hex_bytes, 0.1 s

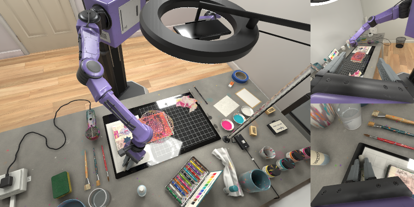R -91 796 174, -36 82 -45, -78 0 62, 15. L 243 466 790, -63 24 -73, -61 42 67, 94. Camera 821, 5 83 56, 100 -6 0

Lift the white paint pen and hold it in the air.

8417FE7A3800800800FFA7E180982B8237F77A3000
